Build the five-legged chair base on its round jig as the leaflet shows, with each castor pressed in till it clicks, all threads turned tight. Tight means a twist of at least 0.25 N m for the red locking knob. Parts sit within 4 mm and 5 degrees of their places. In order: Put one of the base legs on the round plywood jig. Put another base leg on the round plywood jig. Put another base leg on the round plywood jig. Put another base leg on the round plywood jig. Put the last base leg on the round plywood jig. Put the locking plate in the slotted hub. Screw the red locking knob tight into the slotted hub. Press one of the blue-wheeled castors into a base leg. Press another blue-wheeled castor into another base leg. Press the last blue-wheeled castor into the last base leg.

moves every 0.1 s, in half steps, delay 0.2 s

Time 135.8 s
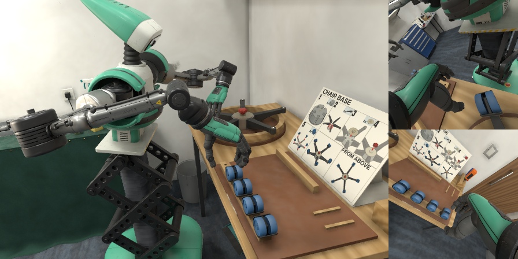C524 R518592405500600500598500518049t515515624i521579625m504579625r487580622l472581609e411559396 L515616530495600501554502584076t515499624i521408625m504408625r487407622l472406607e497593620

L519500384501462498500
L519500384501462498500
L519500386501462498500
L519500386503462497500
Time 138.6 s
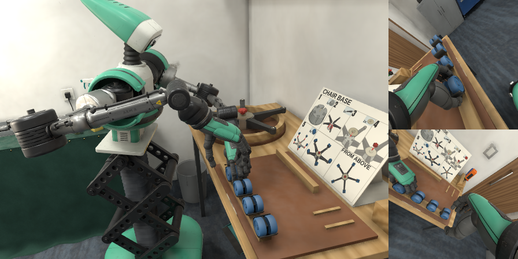C524 R517592405500600500598500518049t515515624i521579625m504579625r487580622l472581609e411559396 L526644464498600506483494598050t515485624i521421626m504421625r487421622l473426609e511600568

Lt504457485i499524495m500512497r500507498
Lt503457484i500526494m501515497l500501500
Li500527494l500503500
hold
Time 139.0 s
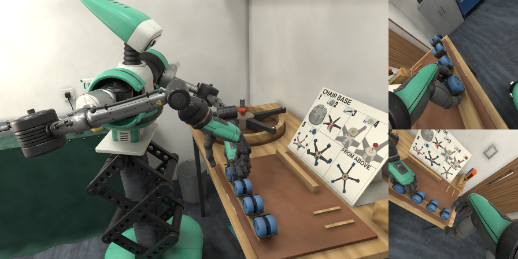C524 R517592405500600500598500518049t515515624i521579625m504579625r487580622l472581609e411559396 L526644464498600505482495598046t516482624i520421625m504421625r487423622l473423609e511600569

Lt502457483m500514496r501506499
hold
L500488500
L498460501
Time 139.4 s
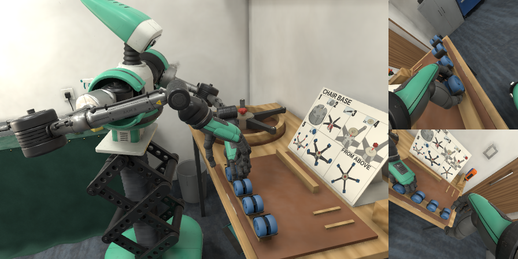C524 R517592405500600500598500518049t515515624i521579625m504579625r487580622l472581609e411559396 L526644464498600505482495598045t516482624i521422626m504422625r487423621l472426609e511600569

L500428506502496499500
L502408522502490499500
L508410543500482500500
L513432567500474500500e512474557
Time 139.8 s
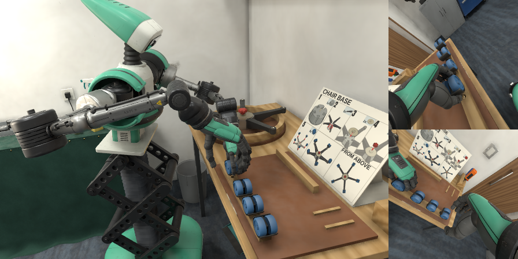C524 R518592405500600500598500518049t515515624i521579625m504579625r487580622l472581609e411559396 L526635465498600505481495598044t517481624i521422626m504422625r487422622l472426609e512598569

L516458585502466499500
L518482593501462498500
L518494593499462498500
L519500594499462498500t501458484
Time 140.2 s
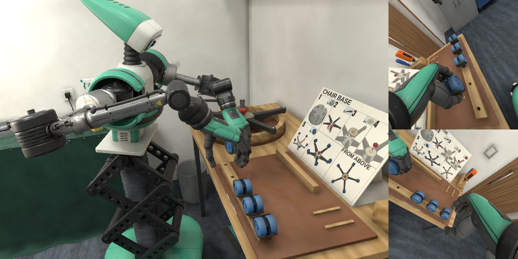C524 R518592405500600500598500518049t515515624i521579625m504579625r487580622l472581609e411559396 L529622480498600505461495592044t517481624i521422626m504422625r487422622l472426609e514593580

L519502594502460499500
L520500592502460499500
L520500592501462498500
L519502594499462498500e468490571
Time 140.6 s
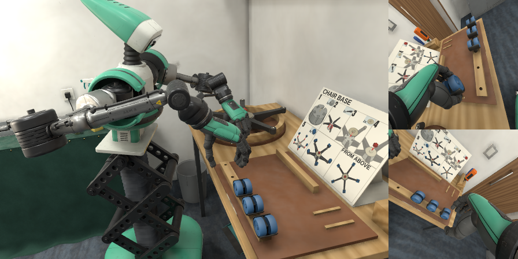C524 R517592405500600500598500518049t515515624i521579625m504579625r487580622l472581609e411559396 L533622499498600504437496577044t516481624i521422626m504422625r487422622l472426609e510594596

L519500594499462498500
L519500594500462500500t500458484
L518500593500460500500
L518500593501460498500
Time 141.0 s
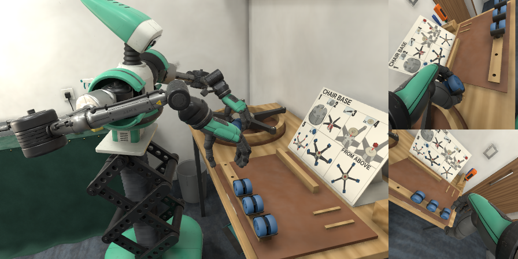C524 R517592405500600500598500518049t515515624i521579625m504579625r487580622l472581609e411559396 L537622518499600503418498557044t516481624i521422626m504422625r487422622l472426609e504592612

L518498591501462498500
L518500593500462500500
L518500593500462500500
L518500593499462498500e455472546
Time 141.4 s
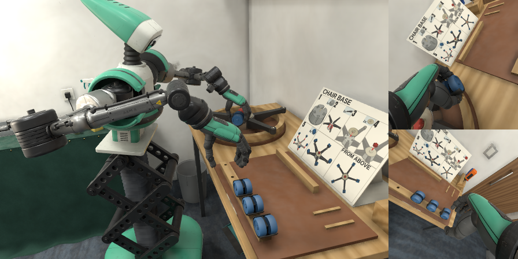C524 R517592405500600500598500518049t515515624i521579625m504579625r487580622l472581609e411559396 L541622538499600502405499532044t516481624i521422626m504422625r487422622l472426609e495590624

L518498593499462498500e457470539
L518498593499462498500e458470535
L518498591500462500500
L518498591500462500500
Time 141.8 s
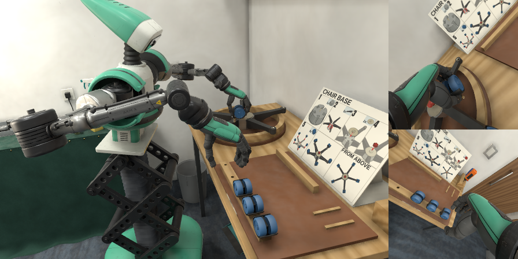C524 R517592405500600500598500518049t515515624i521579625m504579625r487580622l472581609e411559396 L546622557500600501400500504044t516481624i521422626m504422625r487422622l472426609e485585634

L518498593499462498500
L518500593499462498500
L518498593499462498500
L518498593499462498500
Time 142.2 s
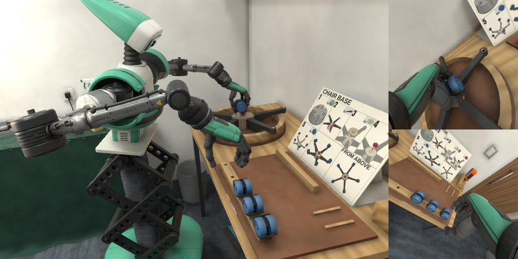C524 R518592405500600500598500518049t515515624i521579625m504579625r487580622l472581609e411559396 L550622577500600501403500476044t516481624i521422626m504422625r487422622l472426609e477579640

L518498591500462500500
L518498591500462500500
L518498593499462498500
L518500593499460498500t500458484m501514497
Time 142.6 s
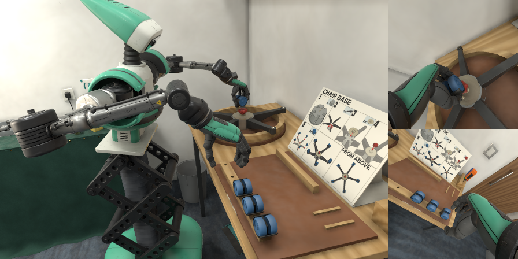C524 R517592405500600500598500518049t515515624i521579625m504579625r487580622l472581609e411559396 L554622596500600500413500450044t516481624i521422626m504422625r487422622l472426609e471575643

L518498593499460498500
L518498591500462500500
L518498593500462500500
L518500591498462499500
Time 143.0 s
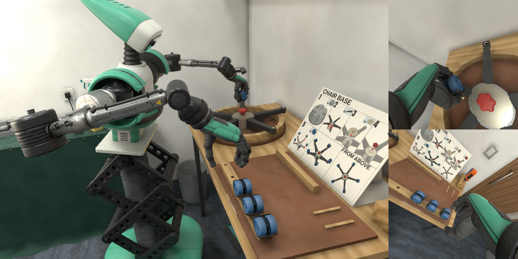C524 R517592405500600500598500518049t515515624i521579625m504579625r487580622l472581609e411559396 L558622615502600500431501428044t514481624i521422626m504422625r487421622l472426609e468573645

L518500591498462499500
L518498591499462498500
L520498590500462500500e521506492
L517498587500464500500
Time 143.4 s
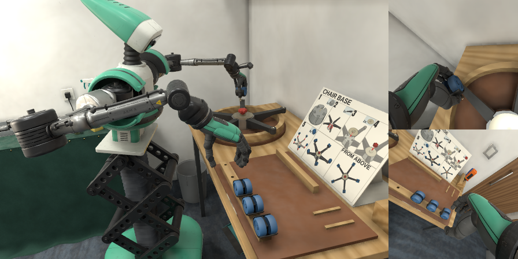C524 R517592405500600500598500518049t515515624i521579625m504579625r487580622l472581609e411559396 L562622635502600498453499412044t514481624i521422626m504422625r487421622l472426609e469573644

L516500577499468498500
L512510557500476500500
L508512535500486500500
L504510513502494499500
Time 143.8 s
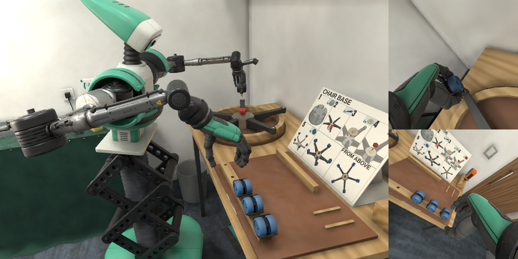C524 R518592405500600500598500518049t515515624i521579625m504579625r487580622l472581609e411559396 L566623652503600498476499403044t514481624i521422626m504422625r487421622l472426609e473575643

L499506504
hold
L500500500
hold
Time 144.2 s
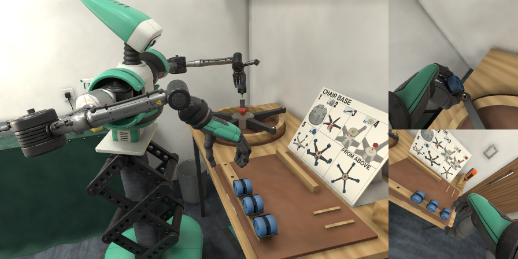C524 R518592405500600500598500518049t515515624i521579625m504579625r487580622l472581609e411559396 L566625655502600499481499402044t514481624i521422626m504422625r487421622l472426609e475576641

Lt503458483i500525493
hold
L499500498504498499500
L499502498506498498500
L499504498506498500500
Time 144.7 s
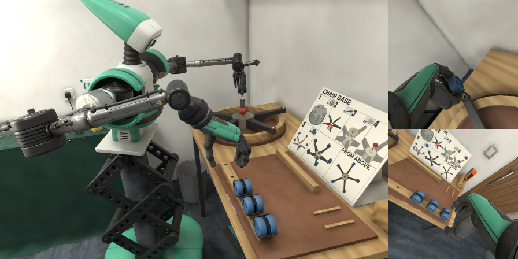C524 R518592405500600500598500518049t515515624i521579625m504579625r487580622l472581609e411559396 L567625655503600499481500402044t514481624i522423625m504422625r488421622l472426609e475577641

L498502501506496500500
L498502499506496500500
L499502498506498500500
L499504498506498500500
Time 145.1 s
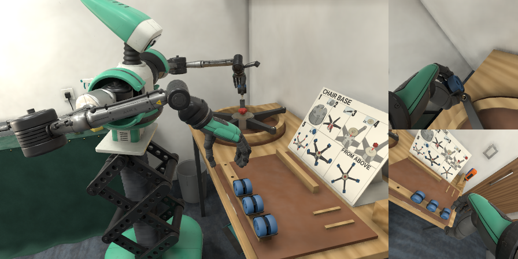C524 R518592405500600500598500518049t515515624i521579625m504579625r487580622l472581609e411559396 L566626655503600504483504402044t514481624i522423625m504422625r488421622l472426609e475577641

L499506498506498498500
L500510500
L500514500
L500520500t504457484i499524494
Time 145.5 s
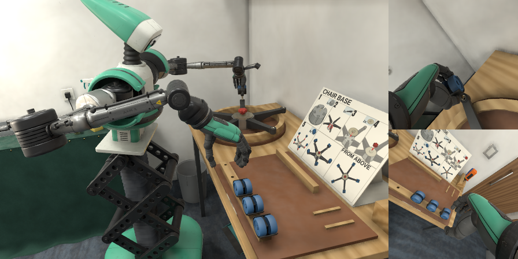C524 R518592405500600500598500518049t515515624i521579625m504579625r487580622l472581609e411559396 L566627655504600508484509402044t514481624i522423625m504422625r488421622l472426609e476578641

L500520500
hold
L498502501
hold
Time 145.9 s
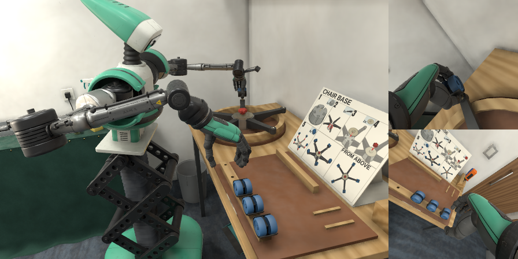C524 R518592405500600500598500518049t515515624i521579625m504579625r487580622l472581609e411559396 L566631655504600508484509402044t515481624i521422625m504422625r488421622l472426609e476579640

hold
L500512500
L500524500
L500530500
L499530498
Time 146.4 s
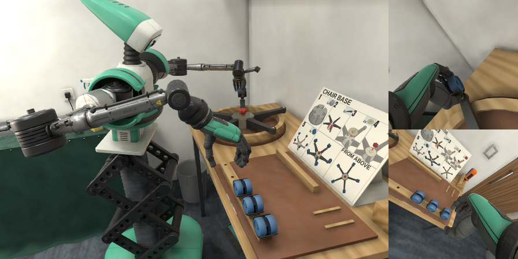C524 R517592405500600500598500518049t515515624i521579625m504579625r487580622l472581609e411559396 L566632655504600508484509402044t515481624i521422625m504422625r488421622l472426609e476579640

L501530498
L501526498499500502500t504459484m500513497r500506499
L499510498
L501498498
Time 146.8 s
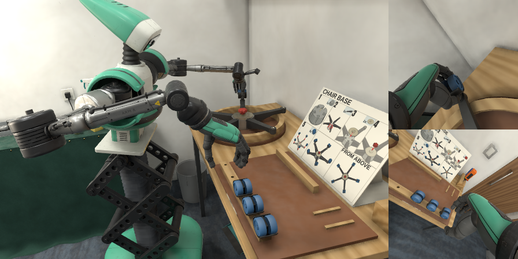C524 R517592405501600500598499518049t515515624i521579625m504579625r487580622l472581609e411558396 L566634655505599509485510402042t515479624i521422625m504422625r488421622l472426609e476580640

L505488496499504502500
L509482495498506501500
L507482496
hold
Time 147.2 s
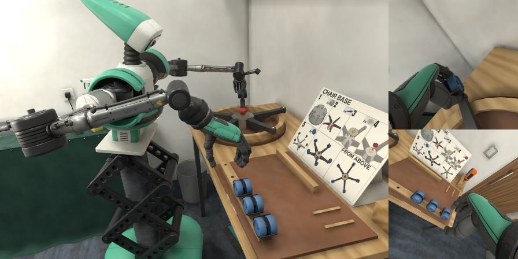C524 R518592406500600500598500518049t515515624i521579625m504579625r487580622l472581609e411559396 L567634655503600509483510402043t515480624i521422625m504422625r487421622l472426609e476580640

hold
hold
L500500500t503467489i499519496m500510498r500504499
L498504501t501488498i500506499m500503499r500501500
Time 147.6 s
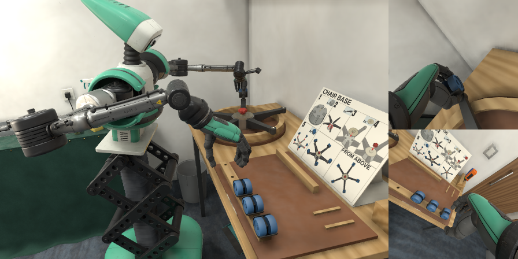C524 R518592405500600500598500518049t515515624i521579625m504579625r487580622l472581609e411559396 L568632655504599510482510402043t515480624i521422625m504422625r487421622l472426609e477580640

Lt500501500i500499500m500499500r500499500l500499500
L499500498t500501500i500499500m500499500r500499500l500498500
Lt500501499i500498500m500498500r500498500l500497500
Lt500501499i500498500m500498500r500497500l500497500
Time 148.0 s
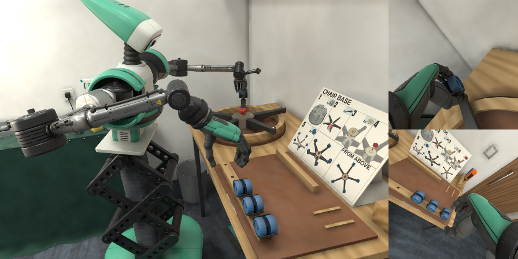C524 R518592405500600500598500518049t515515624i521579625m504579625r487580622l472581609e411559396 L568633655504599509482510402047t515483624i521421625m504421625r487420622l472426609e477580640

Lt500505500i500495500m500494500r500495500l500493500
Lt500512500i500489500m500490500r500490500l500487500
L498500501t500515500i500486500m500486500r500486500l500486499
Lt500510500i500492500m500491500r500491500
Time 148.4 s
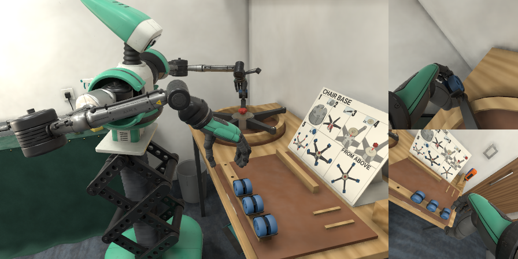C524 R517592405500600500598500518049t515515624i521579625m504579625r487580622l472581609e411559396 L568633654504600508482509402056t515487624i521416625m504416625r487416622l472419609e477580640

Li500499500m500497500r500498500l500496498
L500494500i500502500m500502500r500502500
L500476500i500502500
L500454500
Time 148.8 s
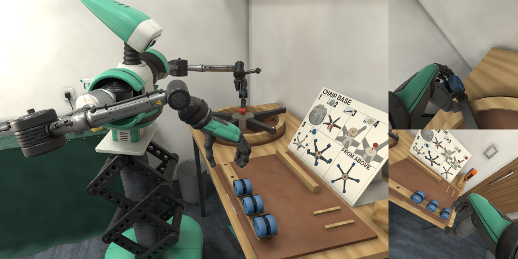C524 R517592405500600500598500518049t515515624i521579625m504579625r487580622l472581609e411559396 L568633654504600508482509402078t515499624i521406626m504406625r487406622l473409608e477580640

L498440501
L498436501
L500444500
L500458500
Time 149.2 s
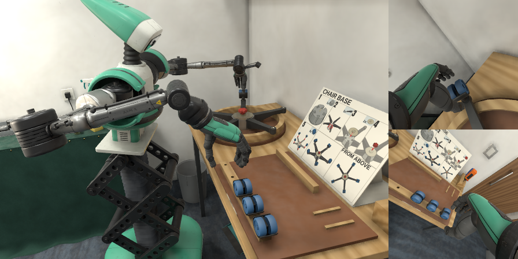C524 R517592405500600500598500518049t515515624i521579625m504579625r487580622l472581609e411559396 L568623655504600508482509402077t515499624i521408626m504407625r487407622l473409609e477578640

L500478500
hold
hold
hold
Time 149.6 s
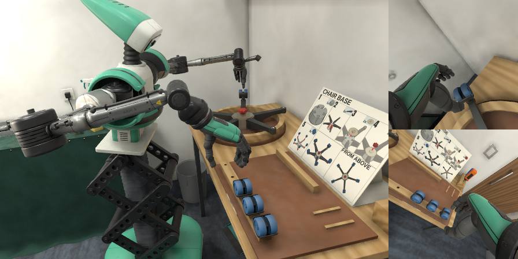C524 R517592405500600500598500518049t515515624i521579625m504579625r487580622l472581609e411559396 L568616655504600508482509402077t515499624i521408626m504407625r487407622l473409609e477577641

B500498493
B501493478
B503487460
B504482447
B503480441
L499498496 B503481442
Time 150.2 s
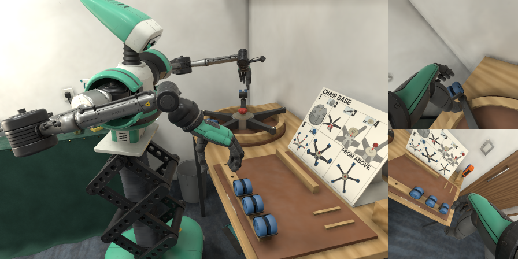C524 R510591398500600499599500512049t515515624i521579625m504579625r487580622l472581609e404559395 L576617644504600508476508403077t515499624i521408626m504407625r487407622l473409609e484577635

B503484450
B502489466
B501495485
hold
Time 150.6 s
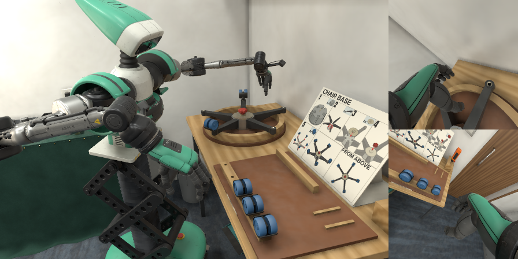C524 R490592377500600500600500495049t515515624i521579625m504579625r487580622l472581609e384559393 L594616609505600508461509408077t515499624i521408626m504407625r487407622l473409609e503577616

hold
hold
hold
L498498492500502500500
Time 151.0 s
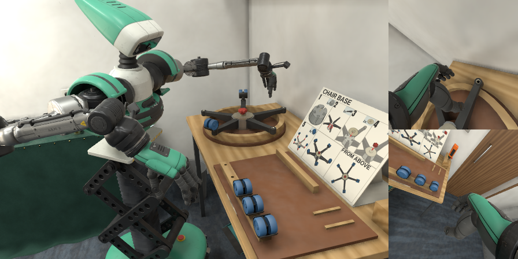C524 R486592376500600500600500493049t515515624i521579625m504579625r487580622l472581609e381559393 L597616604505600507458509410077t515499624i521408626m504407625r487407622l473409609e505577613

L490500472501512502500
L482500445501522502500
L473500420501530502500
L469500405503536503500
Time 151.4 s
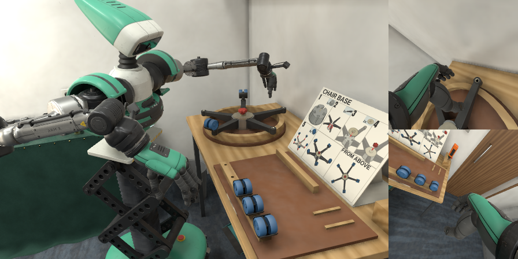C524 R486592375500600500600500493049t515515624i521579625m504579625r487580622l472581609e381559393 L596616602505600507455509411077t515499624i521408626m504407625r487407622l473409609e505577613

L466498397504540505500
L466500397502540506500
L467500399499540504500
L467500399499540504500
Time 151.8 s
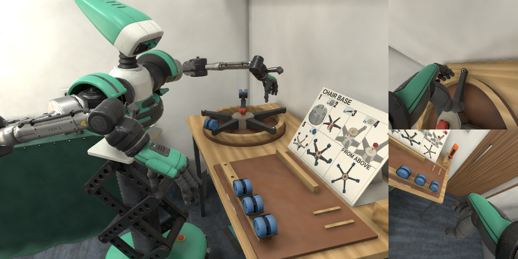C524 R486592375500600500600500493049t515515624i521579625m504579625r487580622l472581609e381559393 L589616583505600508435509425077t515499624i521408626m504407625r487407622l473409609e504577614

L467498399501540504500e516506485
L467500399501540504500
L467500399501540504500
L467500399501538504500
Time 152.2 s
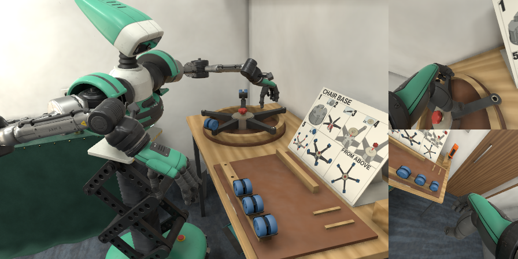C524 R486592375500600500600500493049t515515624i521579625m504579625r487580622l472581609e381559393 L582616562504600507415507447077t515499624i521408626m504407625r487407622l473409609e506578612

L467500399501538504500
L467500399499540504500
L467498399499540504500e529514463
L469498399501540504500e532512458
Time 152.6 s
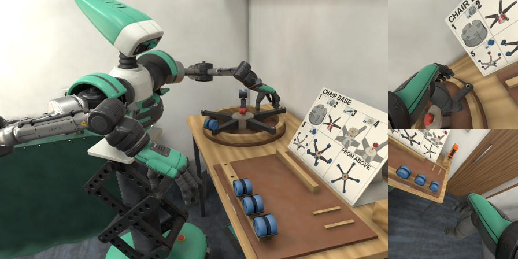C524 R486592375500600500600500493049t515515624i521579625m504579625r487580622l472581609e381559393 L575616541504600507404506473077t515499624i521408626m504407625r487407622l473409609e511582606

L467500399501540504500
L467500399499538504500
L467500399499538504500
L467498399499540502500
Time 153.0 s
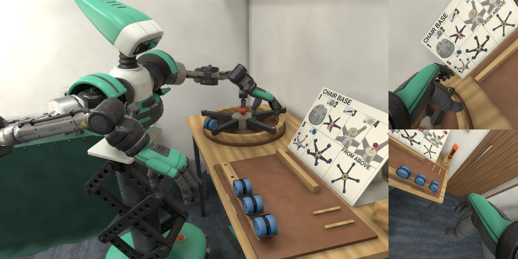C524 R486592375500600500600500493049t515515624i521579625m504579625r487580622l472581609e381559393 L568616519503600507400503502077t515499624i521408626m504407625r487407622l473409609e517586597

L467500399501540502500
L467500399501540504500e526504438
L467498399499540504500
L467498399499538502500
